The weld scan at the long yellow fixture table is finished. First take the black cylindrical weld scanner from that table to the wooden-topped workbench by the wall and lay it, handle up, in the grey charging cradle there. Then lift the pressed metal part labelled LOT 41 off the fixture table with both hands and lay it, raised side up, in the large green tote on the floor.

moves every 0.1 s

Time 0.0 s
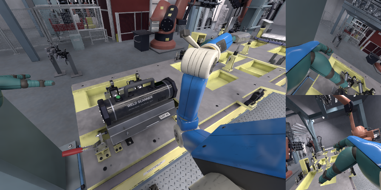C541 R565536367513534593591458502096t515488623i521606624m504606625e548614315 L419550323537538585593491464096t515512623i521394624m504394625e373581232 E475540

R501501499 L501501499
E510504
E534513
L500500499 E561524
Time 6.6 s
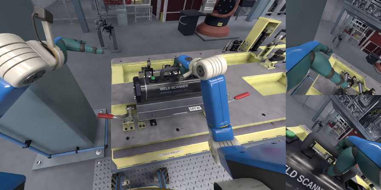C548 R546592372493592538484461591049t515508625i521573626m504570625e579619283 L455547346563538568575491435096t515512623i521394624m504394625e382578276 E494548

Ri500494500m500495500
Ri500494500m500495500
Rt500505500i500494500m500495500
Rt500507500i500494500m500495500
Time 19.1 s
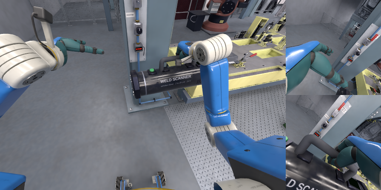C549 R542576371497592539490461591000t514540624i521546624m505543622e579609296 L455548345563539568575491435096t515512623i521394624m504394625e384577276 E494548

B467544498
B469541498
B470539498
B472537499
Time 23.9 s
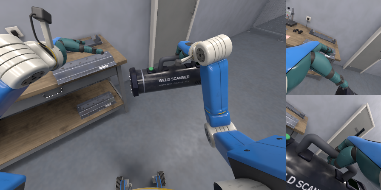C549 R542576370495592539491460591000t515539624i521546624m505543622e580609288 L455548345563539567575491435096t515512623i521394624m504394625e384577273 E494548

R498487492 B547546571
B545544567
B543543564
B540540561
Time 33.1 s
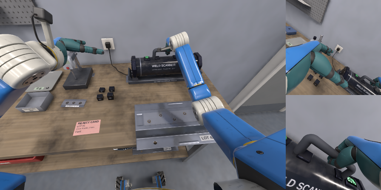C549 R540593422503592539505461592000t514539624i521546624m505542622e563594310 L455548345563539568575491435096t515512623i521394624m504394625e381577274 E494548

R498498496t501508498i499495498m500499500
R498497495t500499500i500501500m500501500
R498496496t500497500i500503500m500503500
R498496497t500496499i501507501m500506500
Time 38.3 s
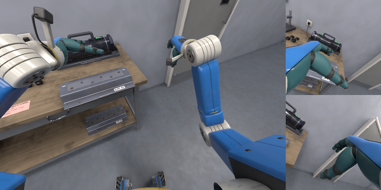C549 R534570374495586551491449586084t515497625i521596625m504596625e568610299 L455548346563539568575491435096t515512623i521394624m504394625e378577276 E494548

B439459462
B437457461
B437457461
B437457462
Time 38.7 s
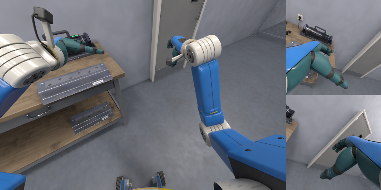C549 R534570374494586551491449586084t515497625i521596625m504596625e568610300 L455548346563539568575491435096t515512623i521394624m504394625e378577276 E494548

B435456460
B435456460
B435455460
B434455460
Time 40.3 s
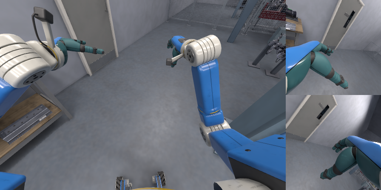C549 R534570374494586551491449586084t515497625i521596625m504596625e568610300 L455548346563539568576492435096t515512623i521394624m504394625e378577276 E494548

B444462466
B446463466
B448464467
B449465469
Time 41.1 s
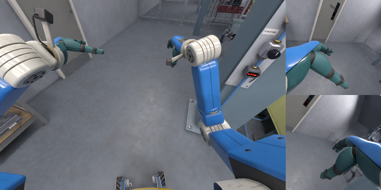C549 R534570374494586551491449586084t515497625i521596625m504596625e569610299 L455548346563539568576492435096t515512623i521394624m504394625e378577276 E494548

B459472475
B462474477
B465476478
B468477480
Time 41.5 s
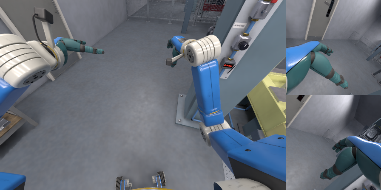C548 R534570374494586551491449586084t515497625i521596625m504596625e569610299 L455547346563539568576492435096t515512623i521394624m504394625e379577276 E494548

B471479482
B473480483
B475482484
B478484486
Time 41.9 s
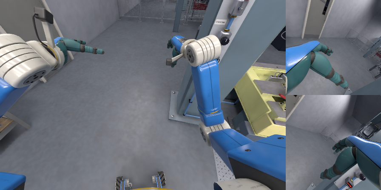C549 R534570374494586551491449586084t515497625i521596625m504596625e570610298 L455548346563539568576492435096t515512623i521394624m504394625e380577276 E494548

B481486488
B484488490
B486491492
B489493494
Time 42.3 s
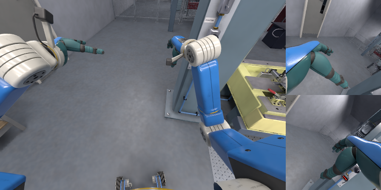C549 R534570374494586551491449586084t515497625i521596625m504596625e571610297 L455548346563539568576492435096t515512623i521394624m504394625e380577276 E494548

B493495495
B496497497
hold
hold
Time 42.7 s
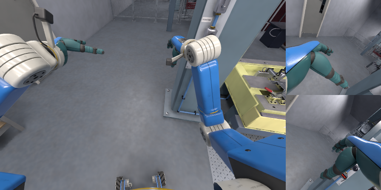C549 R534570374494586551491449586084t515497625i521596625m504596625e571610296 L455548346563539568576491435096t515512623i521394624m504394625e381577275 E494548

hold
hold
hold
hold
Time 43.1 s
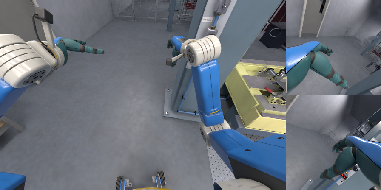C549 R534570374495586551491449586084t515497625i521596625m504596625e572610296 L455548346563538568575491435096t515512623i521394624m504394625e382577275 E494548

hold
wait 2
B500498500
B501495499
B502491499
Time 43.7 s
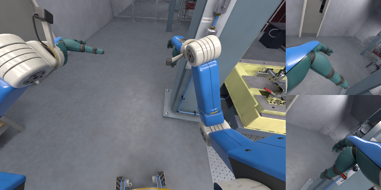C548 R535570374495586551491449586084t515497625i521596625m504596625e573610296 L455548346563538568575491435096t515512623i521394624m504394625e382577275 E494548

B503488499
B504484498
B505480497
B506477497
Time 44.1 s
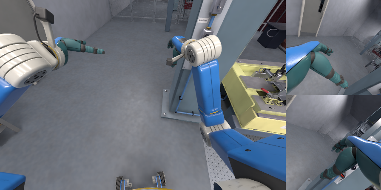C549 R535570374495586551491449586084t515497625i521596625m504596625e572610296 L456548346563538568575491435096t515512623i521394624m504394625e382577275 E494548

B506474497
B507470497
B508466496
B509464495
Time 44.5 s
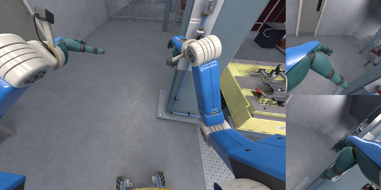C548 R535570374495586551491449586084t515497625i521596625m504596625e571610296 L456548346563538568575491435096t515512623i521394624m504394625e381577275 E494548

B509461495
B510458495
B510455495
B511451494
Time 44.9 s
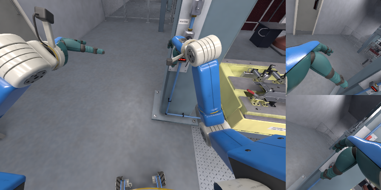C549 R535570374495586551491449586084t515497625i521596625m504596625e570610296 L455548346563538568575491435096t515512623i521394624m504394625e380577274 E494548

B512449494
B513447493
B513444493
B514441493
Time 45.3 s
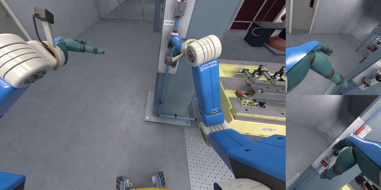C549 R535570374495586551491449586084t515497625i521596625m504596625e570610295 L455548346563538568575491435096t515512623i521394624m504394625e379577274 E494548

B515438493
B515437492
B515435492
B515434492
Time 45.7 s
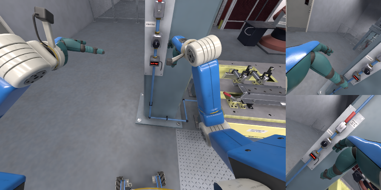C549 R535570374495586551491449586084t515497625i521596625m504596625e569610295 L455548346563538568575491435096t515512623i521394624m504394625e378577274 E494548

B516431491
B516430491
B517428491
B517427491
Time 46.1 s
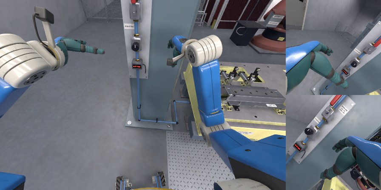C549 R536570373495586550491449586084t515497625i521596625m504596625e571610294 L456548345563538568575491435096t515512623i521394624m504394625e380577273 E494548

B517425491
B517425491
B517423491
B517423491
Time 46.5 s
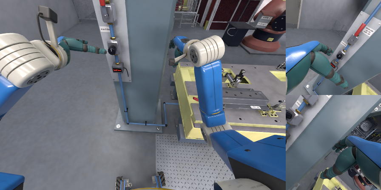C548 R537569374495586551491449585084t515497625i521596625m504596625e573611296 L458547346563538568575492435096t515512623i521394624m504394625e383577277 E494548

B518423490
B518424490
B518424491
B518424491
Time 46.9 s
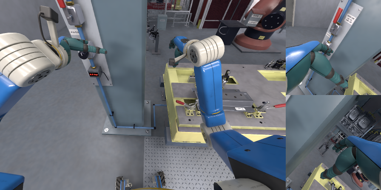C549 R537570374495586550491449586084t515497625i521596625m504596625e571611294 L458548346563539568575491435096t515512623i521394624m504394625e381577276 E494548

B518423490
B518423490
B518425491
B518424491
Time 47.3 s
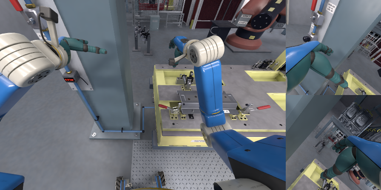C548 R537570374495586551491449586084t515497625i521596625m504596625e572611295 L458548346563538568575491435096t515512623i521394624m504394625e382577276 E494548

B517425491
B517427492
B516428492
B516427490
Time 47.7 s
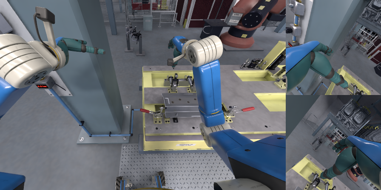C549 R535570374494586551491449586084t515497625i521596625m504596625e568611295 L456548345563539568575492435096t515512623i521394624m504394625e378578274 E494548

B516430491
B516434491
B515436492
B515437492
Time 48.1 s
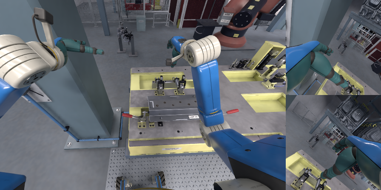C549 R534571374495586550491449586084t515497625i521596625m504596625e568611294 L455548346563539568576491435096t515512623i521394624m504394625e378578273 E494548

B514439493
B514440493
B513443493
B513447493
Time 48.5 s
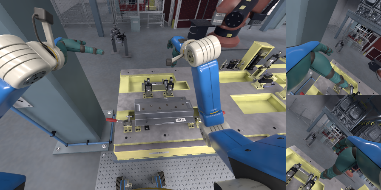C549 R534571374494586551491449586084t515497625i521596625m504596625e571611296 L455548346563539568575492435096t515512623i521394624m504394625e381578275 E494548

B512448493
B512450494
B511455495
B510457495
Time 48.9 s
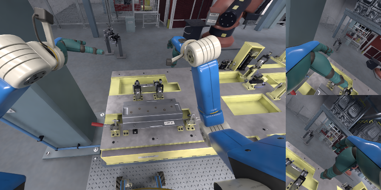C549 R534571374494586551491449586084t515497625i521596625m504596625e569611295 L455548346563539568576491435096t515512623i521394624m504394625e379578274 E494548

B509460495
B509462495
B508466496
B507470496
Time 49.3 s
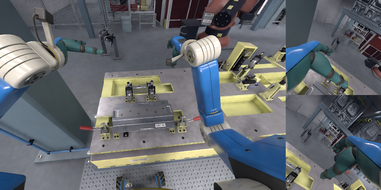C549 R534571374494586551491449586084t515497625i521596625m504596625e570611295 L455548346563539568575491435096t515512623i521394624m504394625e379578274 E494548

B506473497
B506476497
B505480497
B504484498
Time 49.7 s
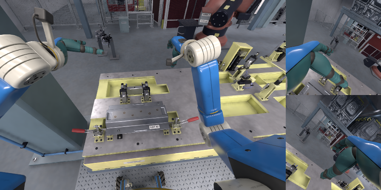C549 R534571374494586551491449586084t515497625i521596625m504596625e570611296 L455548346563539568576492435096t515512623i521394624m504394625e380578274 E494548

B503487499
B502490499
B501494499
hold
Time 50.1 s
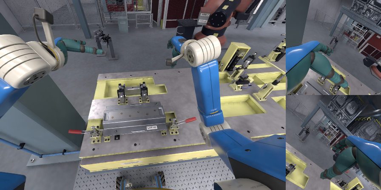C549 R534571374494586551491449586084t515497625i521596625m504596625e571611296 L455548346563539568576492435096t515512623i521394624m504394625e381578275 E494548

hold
hold
hold
hold
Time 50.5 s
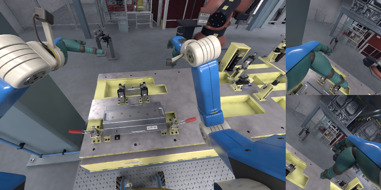C549 R534570374495586551491449586084t515497625i521596625m504596625e572611296 L455548346563538568575491435096t515512623i521394624m504394625e382578275 E494548

hold
hold
R502516499496506504500 L496520502495498500500t500490501i500510501m500510500
R503531499493512508500 L491540505490497500500t500492502i500505501m500503500
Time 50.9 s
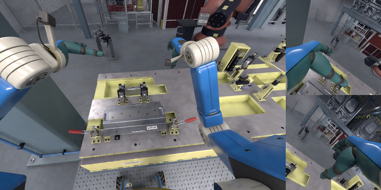C549 R535574374494588548497452588084t515497625i521596625m504596625e571611296 L454553347562541567576489437092t515507624i521400626m504399625e381579275 E494548

R503541499490516510500 L487552507488496499500t500498501i500504501m500503500
R503540499490516510500 L487551507488495499500t500497500i500502500m500501500e497515485
R503540499490516509500 L488552507487495500500t500484501i500511501m500507500
R504541499491516509500 L488552507487495500500t500497500i500503500m500504500
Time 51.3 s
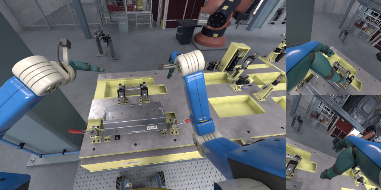C549 R536590374491592537522465591084t515497625i521596625m504596625e566618289 L449574350558552562580478444077t515497625i521407626m504403625e381585268 E494548

R504540500491516510500e497507490 L488551507487496500500t500493500i500504500m500504500
R504541500490516510500e501505491 L488551507487496499500t500506499i500496499m500501500
R505540500490516510500e500504493 L489550507488496499500
R504541499490516510500e501504494 L489551507488495500500
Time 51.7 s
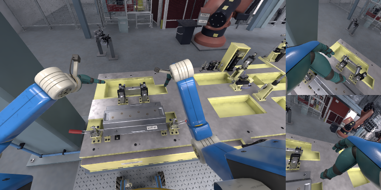C549 R537607373485595527546483587084t515497625i521596625m504596625e564621285 L444595353556562556582467454081t515501625i521405625m504404625e381591264 E494548

R504540499491516510500e499504494 L488551507488495500500i500499500
R505540499491516509500e500503495 L488551507488495500500
R505541499490516510500e500502496 L488552507487496500500
R505541499490516510500e504501499 L488551507487496500500
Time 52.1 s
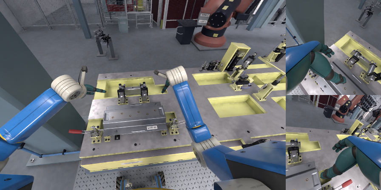C549 R538623373477596518566501575084t515497625i521596625m504596625e565623282 L438615356552571547585460465083t515502625i521404625m504404625e384596262 E494548

R504540499490515510500e503500499 L488550508488496500500
R505541499490516510500e498502498 L488552508488495500500
R505540499491516510500e499500499 L488551508488495500500
R505541499491516510500e500500500 L489551507487495499500
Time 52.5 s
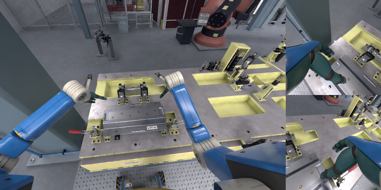C549 R539639373468594512579520558084t515497625i521596625m504596625e565623281 L433636359550578538586455478083t515502625i521404625m504404625e387600264 E494548

R504542499491515510500e504498502 L490549506487495499500
R504543499490516510500e500499502 L492550505488496500500
R503544499490516510500e497499503 L496548503488496500500
R502545499490516510500e498498504 L499546501488496500500
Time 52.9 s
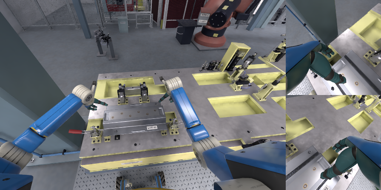C549 R540656372457590507585538535084t515497625i521596625m504596625e565623281 L430656360549583526587451492083t515502625i521404625m504404625e393603268 E494548

R502547499491516510500e500497506 L500545501488495500500
R503544499491515509500e502495508 L500542500488495500500
R502528499495510506500e502496506 L501527500492497500500
R501511500498504502500 L501511499
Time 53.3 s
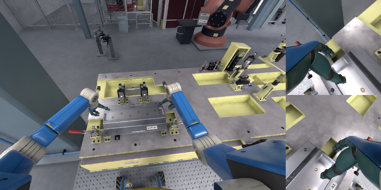C549 R540670372449586507585550516084t515497625i521596625m504596625e565622283 L430670360549586517587450503083t515502625i521404625m504404625e401606273 E494548

hold
hold
hold
hold
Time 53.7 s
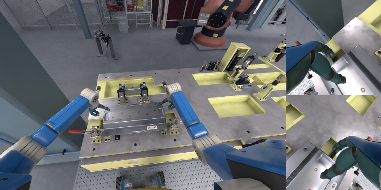C549 R540670373449586506585550516084t515497625i521596625m504596625e565621284 L430670360548586517587450503083t515502625i521404625m504404625e401606274 E494548

hold
R501501500
R502502502
R502503503
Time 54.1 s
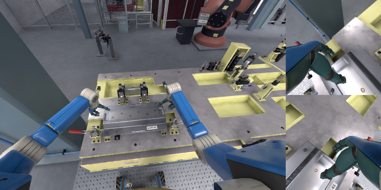C549 R540670373449586506585550516084t515497625i521596625m504596625e565621284 L430670360548586517587451502083t515502625i521404625m504404625e401606274 E494548

hold
hold
hold
R499513497t500501500i500497500m500497500 L500514499t500498500i500502500m500502500
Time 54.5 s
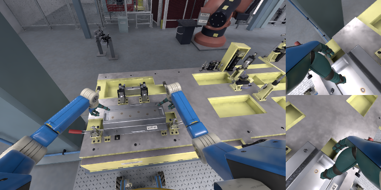C549 R541671374449586506585550516084t515497625i521595625m504596625e565621285 L430670360548586517587451502083t515502625i521404625m504404625e401606274 E494548

R498525496t500504500i500495500m500495500 L500528499t500496500i500505500m500505500
R497532496i500495500m500495500 L501535498t500496500
R495529497t500504500i500495500m500495500 L502531499t500496500i500505500m500505500
R492525496501500500500t500503500i500494500m500495500e499500501 L505526499t500496500i500505500m500505500
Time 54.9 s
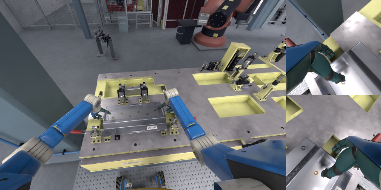C549 R539683372449586506585550516073t515502625i521589625m504590625e563622283 L431683360549586517587450503072t515497625i521410625m504410625e405609274 E494548

R491519496t500503500i500495500m500495500e502498503 L509520499t500496500i500505500m500505500
R490514497t500503500i500495500m500495500e500498504 L511515500t500496500i500505500m500505500
R489511498t500503500i500495500m500495500 L512511501t500496500i500505500m500505500
R491507499t500503500i500495500m500495500 L508507500t500496500i500505500m500505500
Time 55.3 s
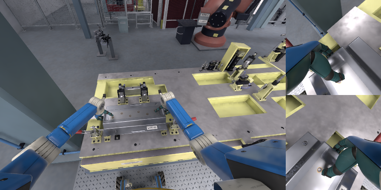C549 R535688372449586507585549517064t515505625i521582625m504584625e563622284 L434687361549586518587450502062t515494624i521416625m504416625e410611276 E494548

Rt500504500i500495500m500495500 Lt500496500i500505500m500505500
Rt500504500i500495500m500495500 Lt500495500i500505500m500505500
Rt499504500i500495500m500495500 Li500505500m500505500
Rt499505500i500495500m500495500 Lt499500500i500505500m500505500
